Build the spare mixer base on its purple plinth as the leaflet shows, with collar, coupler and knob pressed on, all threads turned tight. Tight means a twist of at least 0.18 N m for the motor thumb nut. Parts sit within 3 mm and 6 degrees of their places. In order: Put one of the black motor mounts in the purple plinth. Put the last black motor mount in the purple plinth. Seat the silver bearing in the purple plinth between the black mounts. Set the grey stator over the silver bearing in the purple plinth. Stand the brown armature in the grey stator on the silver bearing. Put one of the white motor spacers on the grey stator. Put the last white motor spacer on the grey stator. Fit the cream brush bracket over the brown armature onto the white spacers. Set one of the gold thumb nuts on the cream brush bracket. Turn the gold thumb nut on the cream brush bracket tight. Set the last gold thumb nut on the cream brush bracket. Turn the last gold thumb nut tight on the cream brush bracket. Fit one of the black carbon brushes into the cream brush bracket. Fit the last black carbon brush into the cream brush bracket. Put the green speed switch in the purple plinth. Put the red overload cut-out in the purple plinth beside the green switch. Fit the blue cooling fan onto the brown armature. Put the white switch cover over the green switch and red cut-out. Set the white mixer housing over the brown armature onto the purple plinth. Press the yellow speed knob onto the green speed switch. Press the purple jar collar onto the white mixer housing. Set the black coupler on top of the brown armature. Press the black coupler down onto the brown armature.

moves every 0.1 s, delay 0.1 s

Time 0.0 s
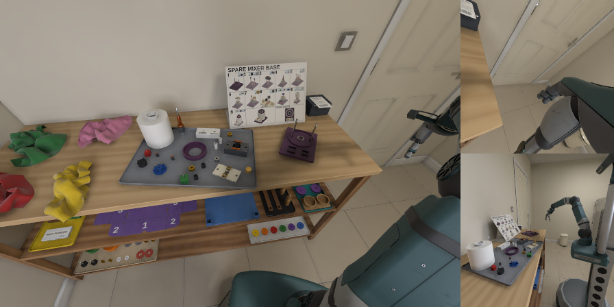C546 R660603355499600500573500569096t515488623i521606624m504606625e579540271

hold
R500498500
R500494500e500494500
R500489500e500488500
R500484500e500483500
R500480500e500481500
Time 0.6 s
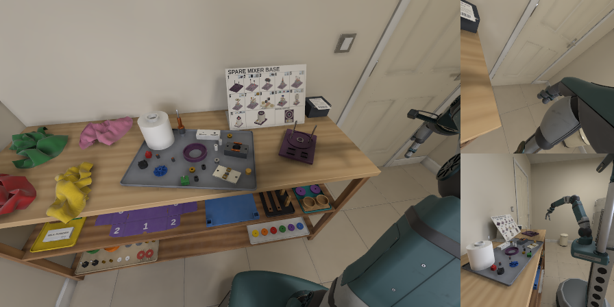C546 R660603355499600500573500569096t515488623i521606624m504606625e579541271

R500475500e500479500
R500474500e500479500
R500478500e500479500
R500480500e500479500
R500479500e500479500
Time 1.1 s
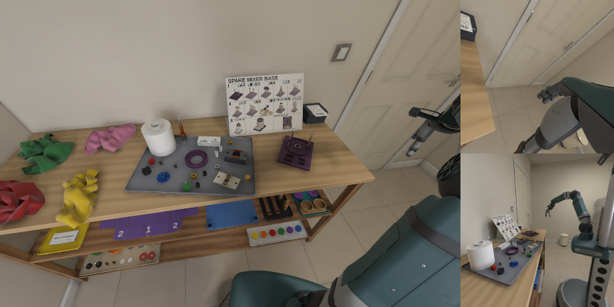C546 R660602355499600500573500569096t515488623i521606624m504606625e579541271

R500480500e500479500
R500480500e500479500
R500479500e500479500
R500479500e500479500
R500479500e500479500
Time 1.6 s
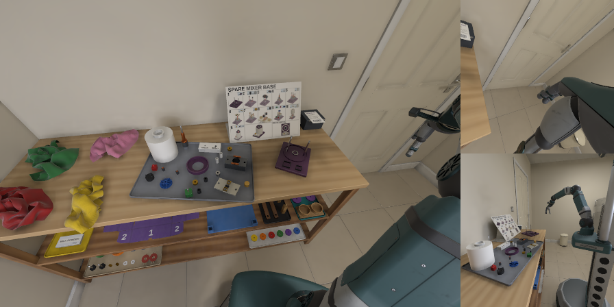C546 R660601355499600500573500569096t515488623i521606624m504606625e579541271

R500479500e500479500
R500480500e500479500
R500480499e500479500
R500480500e500479500
R500479500e500479500
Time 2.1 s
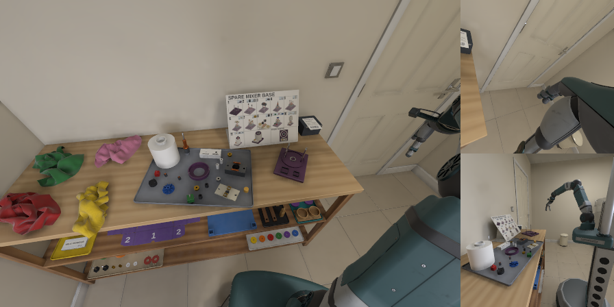C546 R660602355499600500573500569096t515488623i521606624m504606625e579540271

R500478500e500479500
R500480500e500479500
R500485500e500480500
R500491500e501485500
R500495500
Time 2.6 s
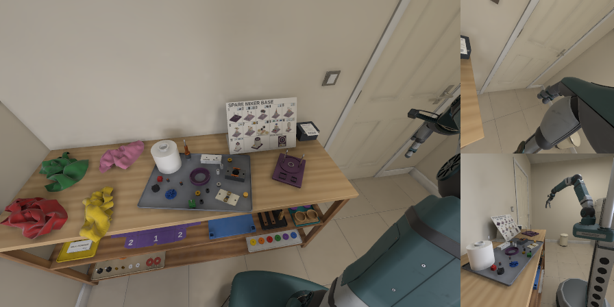C546 R660603355499600500573500569096t515488623i521606624m504606625e579541271

hold
R500499500
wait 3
Ri501500500
Ri502500500m501500500
Rm502500500
Rm502500500
hold
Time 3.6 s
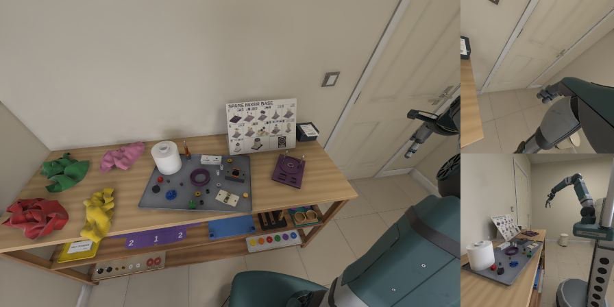C546 R660603355499600500573500569096t515488623i523605624m505606625e579540271

Ri501500500
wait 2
R486503500500498500500t500510501i500486501m500489500
R471507501500496500500t500511501i500485501m500488500
R459509501500494500500t500514501i500488500m500488500
R452511501500493500500t500512500i500489500m500488500
R448512502500492500500t500512500i500488500m500488500
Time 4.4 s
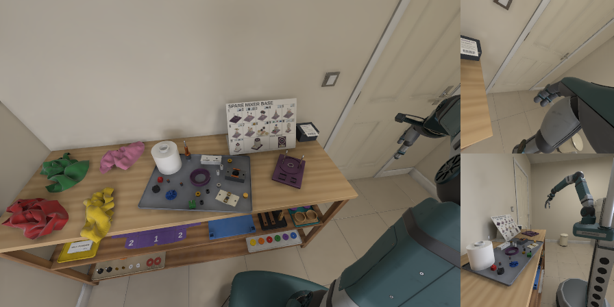C546 R649606355500600500569500573078t515500624i524590625m506594625e573537268

R447512502500492500500t500511500i500488500m500488500
R447512502500491500500t500511500i500488500m500488500
R447512503500491500500t500510500i500495500m500489500
R447512503500490500500t500508500i500496500m500495500
R446512503500490500500t500503500m500496500
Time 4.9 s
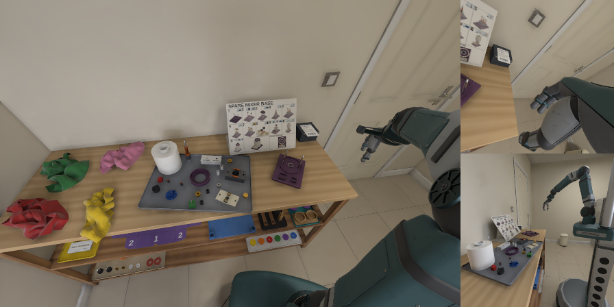C546 R625612356501600501558499582045t515516625i524574626m506577625e561533260

R446512503500490500500t500499500i500499500m500499500
R446512503500489501500t500507499i500495499m500495499
R446512503500489501500t500501500i500499500m500499500
R446512503501489500500t500508498i500496499m500496499
R446512503501488500500t500499500i500502500m500501500
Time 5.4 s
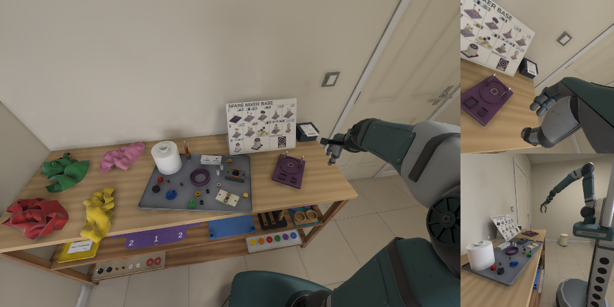C546 R594619357501600501538499592031t515524624i524569625m506570625e555531254

R445512503500488500500
R445513503500487501500
R445513502500487501500
R445512502500487501500
R445512502500487501500
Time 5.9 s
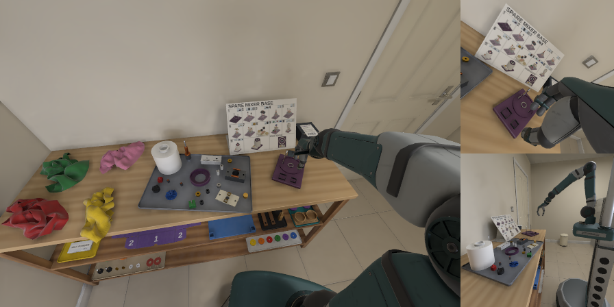C546 R569625358501600502518498598033t515523624i524571625m506571625e552531252

R445512503501487501500
R444513503501487501500
R444512502500487501500
R445512502500487501500
R445512502500487501500
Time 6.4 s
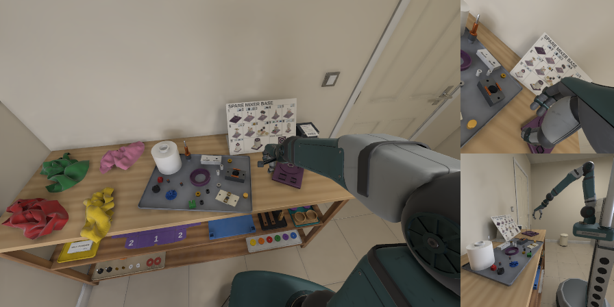C546 R538633359500600503492497600033t515523624i524571625m506571625e550532256

R447512501500488501500
R453510501501490501500
R461508501501492501500
R477505501
R491502500
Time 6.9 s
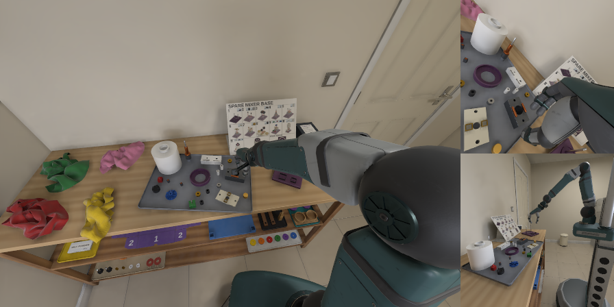C546 R515638360500600503473497596033t515523624i524571625m506571625e545533264

R497500500500500500500
hold
R499500500500500500500
hold
hold
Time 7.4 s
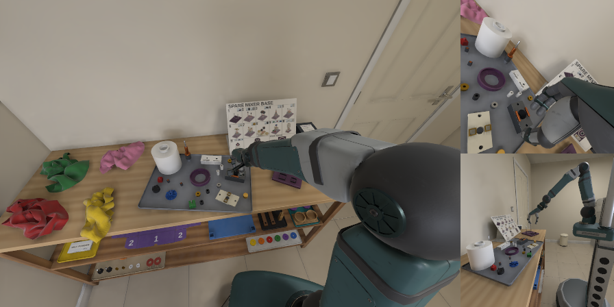C546 R511639360499600503470496595033t515523624i524571625m506571625e544534265

R501499500
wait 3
B500500498
B500500494
B500500487
B500500479
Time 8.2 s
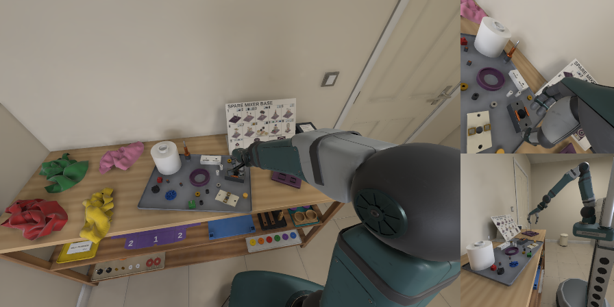C546 R511639360499600503471496595033t515523624i524571625m506571625e544534265

B500500472
B500500466
R501500500 B500500460
B500500454
B500500448
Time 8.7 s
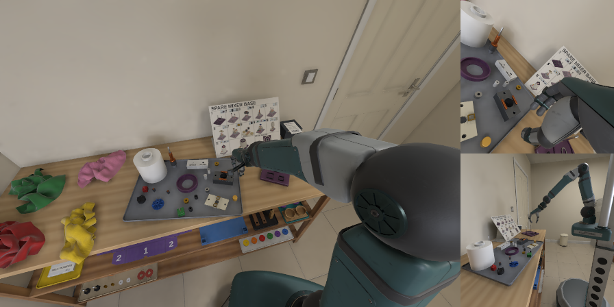C546 R511639360499600503471496596033t515523624i524571625m506571625e544534265

B500500443
B500500437
B500500433
R501500500 B500500429
B500500426
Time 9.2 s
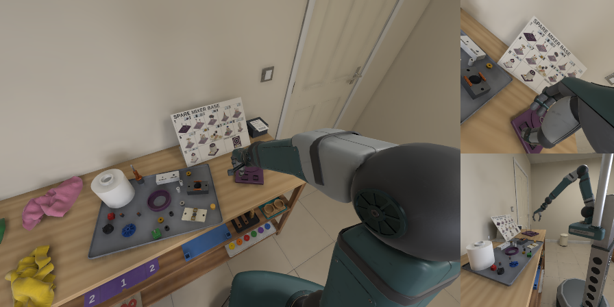C546 R511639360499600503471496596033t515523624i524571625m506571625e544534265

B500500423
B500500420
B500500418
B500500417
B500500415
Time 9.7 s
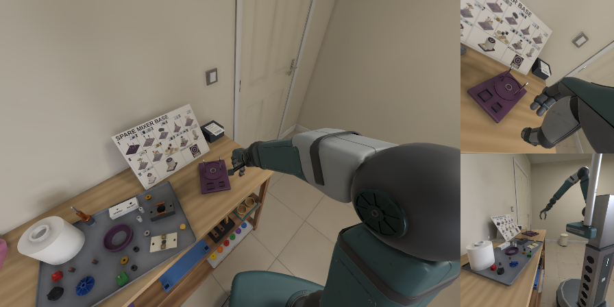C546 R511639360499600503471496596033t515523624i524571625m506571625e544534265

B500500416
B500500416
B500500417
B500500418
B500500421
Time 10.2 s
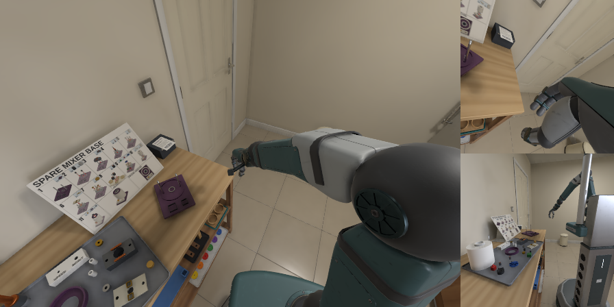C546 R511639360499600503471496596033t515523624i524571625m506571625e544534265

B500500424
B500500427
B500500430
B500500435
B500500440
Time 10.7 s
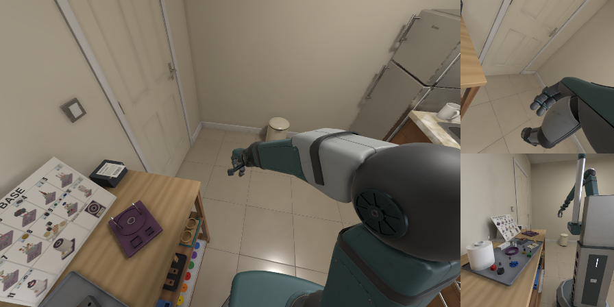C546 R511639360499600503471496596033t515523624i524571625m506571625e545534265

B500500445
B500500451
R500500500 B500500457
B500500463
B500500469
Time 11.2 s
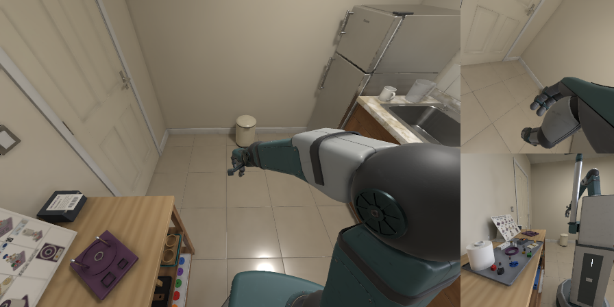C546 R511639360499600503471496596033t515523624i524571625m506571625e544534265

B500500476
R500500500 B500500482
R499500500 B500500489
hold
hold
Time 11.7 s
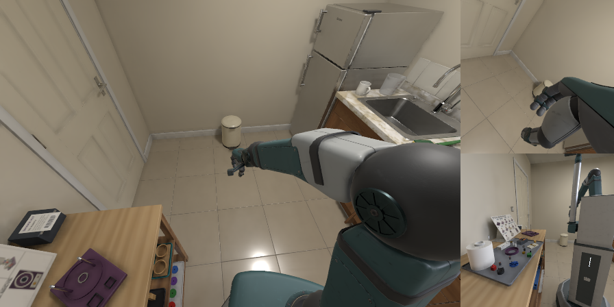C546 R511639360499600503471496595033t515523624i524571625m506571625e544534265

B500500500
B497500500
B490500500
B479500500
B468500500
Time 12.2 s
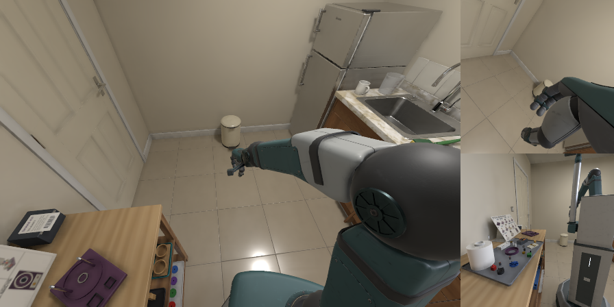C546 R511639360499600503471497595033t515523624i524571625m506571625e544534264

B459500501
B451500501
B445500500
B439500500
B435500501
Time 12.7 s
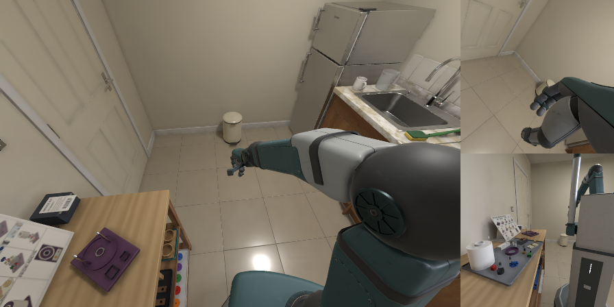C546 R511639360499600503471497595033t515523624i524571625m506571625e543534262

B433500501
B433500501
B434500500
B436500500
B441500501
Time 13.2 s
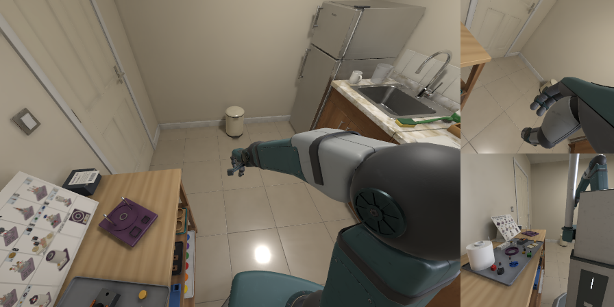C546 R511639360499600503471496595033t515523624i524571625m506571625e544534265

B447500501
B455500500
B463500500
B473500500
B483500500
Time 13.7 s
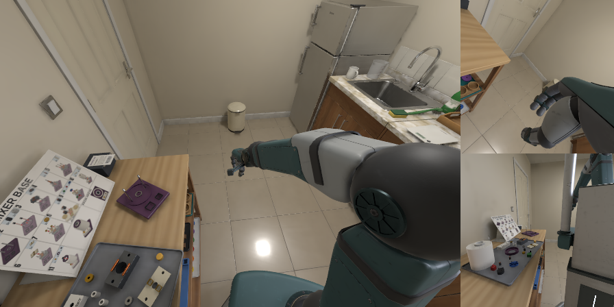C546 R511639360499600504471496595033t515523624i524571625m506571625e544534265

B493500501
B499500508
B501500521
R499500500 B500500536
B500500549
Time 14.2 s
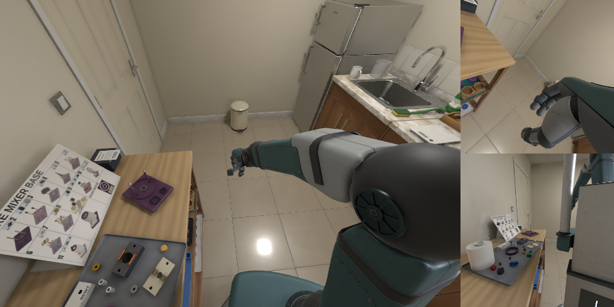C546 R511639360499600503471496595033t515523624i524571625m506571625e544534265

R499500499 B500500560
B500500567
B500500571
R499499499 B500500572
B500500569
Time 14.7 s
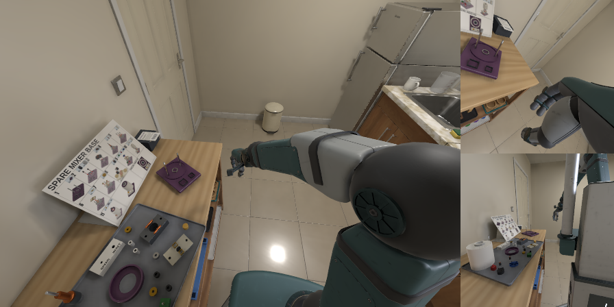C546 R511639360499600503470496595033t515523624i524571625m506571625e544534265

R500500500 B500500564
B500500555
B500500544
R501500500 B500500530
B500500515
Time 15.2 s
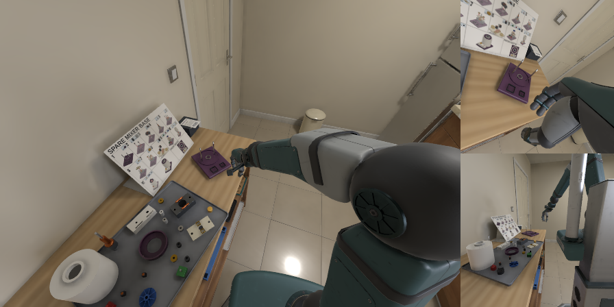C546 R511639360499600503470496595033t515523624i524571625m506571625e544534265

R501500500
hold
hold
hold
R492505492500497500500t500501500
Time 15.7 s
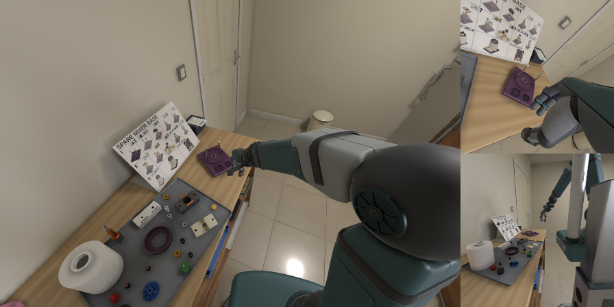C546 R511639360499600503470496595033t515523624i524571625m506571625e544534265

R482511484500494499500t500507499i500498500m500497500
R474516476501490499500t500501500i500501500m500501500
R469519471501488498500t501508498i499496499m500496499
R466520469501487499500t500497500i500499500m501500500
R465520468500487499500t500497501m500500501
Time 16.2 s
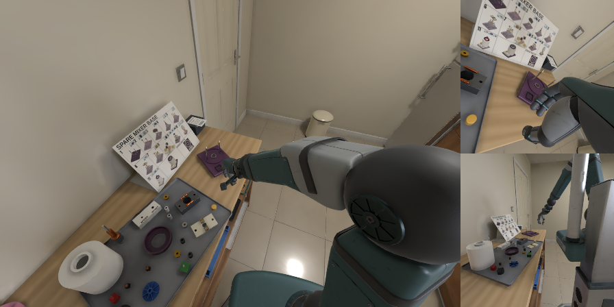C546 R503645352500600504460496592029t515526624i524571625m506570625e542534265

R464521467500487499500
R464521468501486499500m500501500
R464520467501486499500
R464520467501486499500
R465521467501486499500
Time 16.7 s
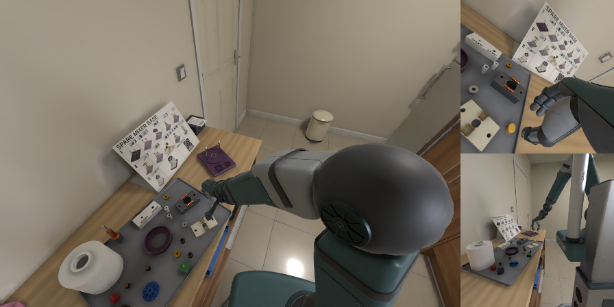C546 R483657334502600507436496577030t515524624i524570625m506570625e534535267

R465521467501486499500
R464520467501486499500
R464520467501486499500
R466520469501487500500
R471520472501489500500
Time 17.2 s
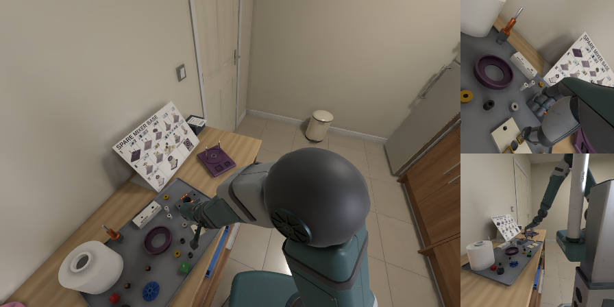C546 R465668318503600510418497557031t515524624i524570625m507570625e522540270

R478518479500492500500
R485516486500495500500
R492510492
hold
R500500499500500500500
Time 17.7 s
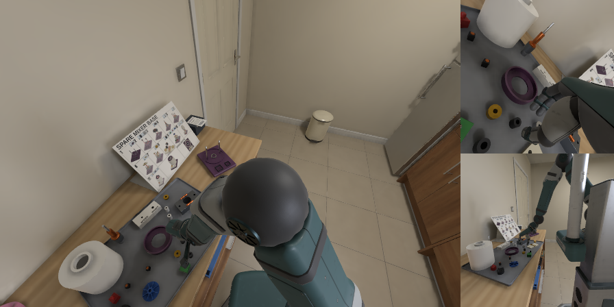C546 R455677309502599511411497546031t515524624i524570625m507570625e512545271

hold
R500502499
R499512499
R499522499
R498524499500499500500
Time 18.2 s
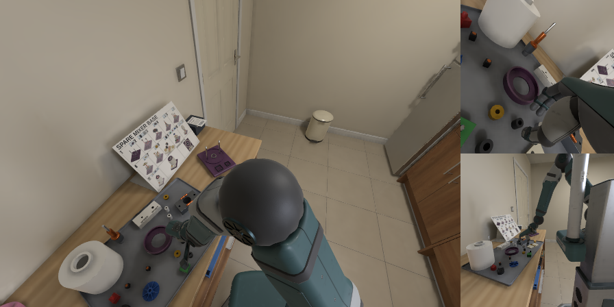C546 R455678308502599511411497546031t515524624i524570625m507570625e510547272

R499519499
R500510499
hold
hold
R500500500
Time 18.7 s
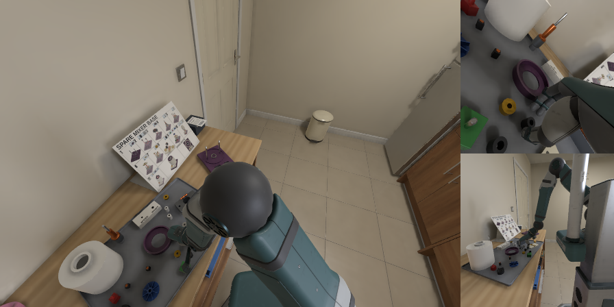C546 R454687308502599511411497545031t515524625i524570625m507570625e504552276

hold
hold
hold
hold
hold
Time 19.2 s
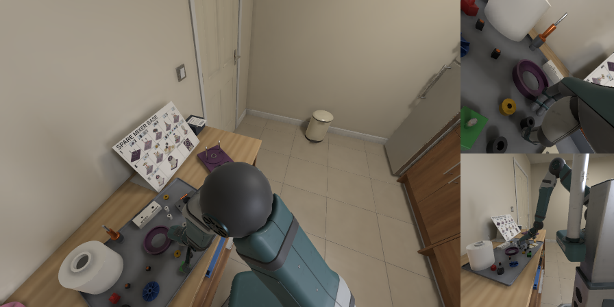C546 R454687308502599511411497545031t515524625i524570625m507570625e504552276

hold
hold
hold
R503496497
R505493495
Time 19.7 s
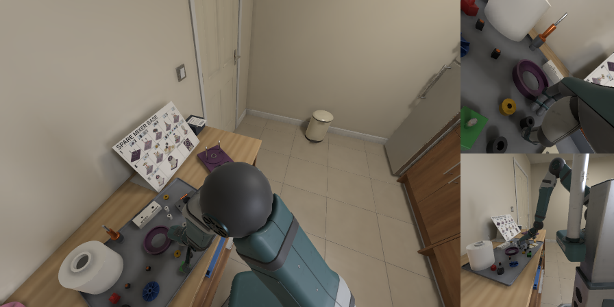C546 R454687308502599511411497545031t515524625i524570625m507570625e504552276

R504498496
R501505498
R500506500
hold
hold
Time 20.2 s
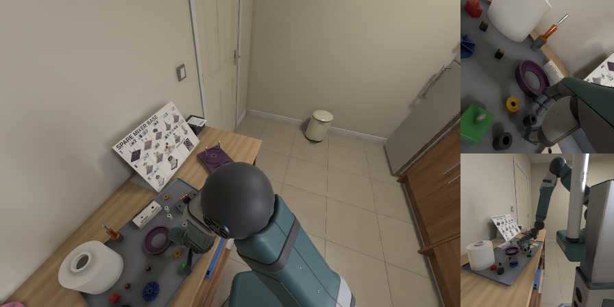C546 R456687306502599511411497545031t515524625i524570625m507570625e505552275

Rt500506500i500496500m500495500
hold
Rt500505500i500496500m500495500
Rt500505500i500496500m500495500
Rt500504500i500496500m500495500
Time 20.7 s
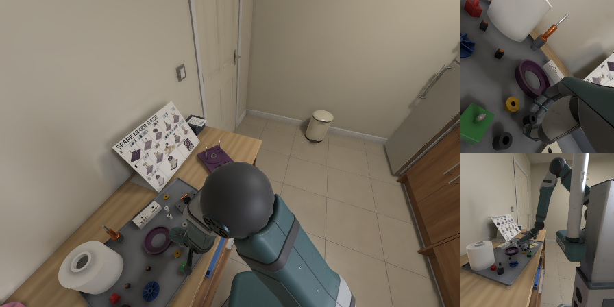C546 R455687306502599511411497545021t515530625i524566625m507565625e505552276

Rt500505500i500496500m500495500
Rt500505500i500496500m500495500
Rt499500500i500496500m500498500
Rt500504498i500499499m500499499
Rt501508497i499498499m500498498
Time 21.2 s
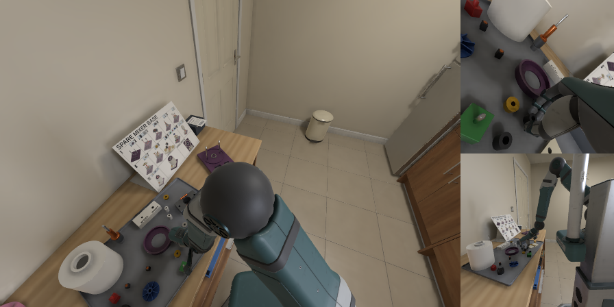C546 R455687306502599511411497545012t515533625i524561626m507559626e505552276

Rt501513496i499497499m499496498
Rt501510497i499496499
Ri499495498
hold
Rt500507498
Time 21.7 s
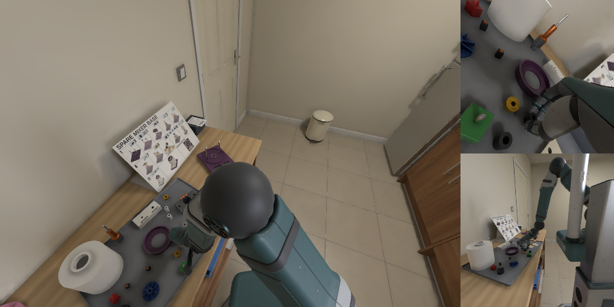C546 R455687306502599511411497545010t516536624i524562625m506559625e505552276

Rt500505499i499496499m501497499
hold
R500498501
R501489506500501500500i500497499m500498499
R502480514500503501500
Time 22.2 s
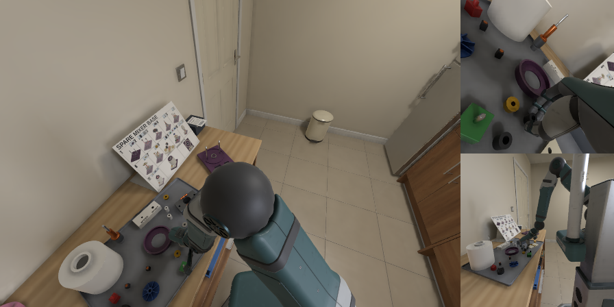C546 R455687306502599511411497545011t515534624i523561625m507559625e505551276

R504477528500507501500
R506480542500509500500
R506484549500510500500t500507498m499497499
R507486550500510500500t500508498i499496499
R508486550501509500500t500509497m500496498
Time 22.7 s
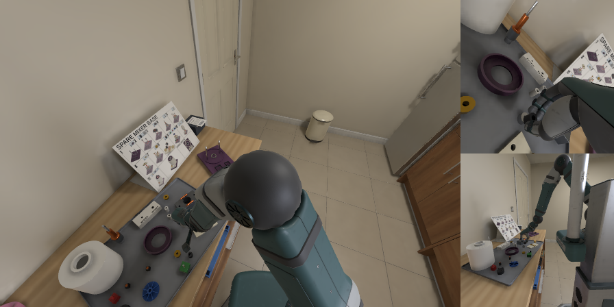C546 R457677323502599510417496556011t515535624i524561625m506559625e513547277

R508487551501509501500t501509497i499495499
R507487551501509501500
R507487551501508500500
R508487550500507500500
R508487550500507500500
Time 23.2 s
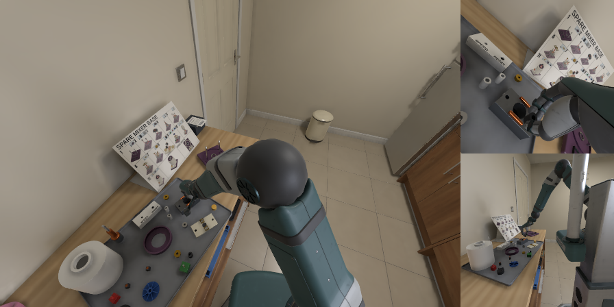C546 R461670350503599510428496569010t516535624i524561625m507559625e517549285

R508487550501507501500
R508487550501507501500
R508487550501506501500
R508487550501506500500
R508487550500506500500
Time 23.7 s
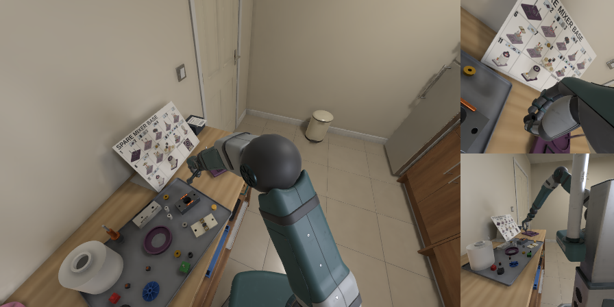C546 R464663377504599510438495578010t516535624i524561625m507559625e519555294

R507487550501506501500
R507487549501505501500
R507487548501505500500
R507488546501504500500
R506489541501504500500
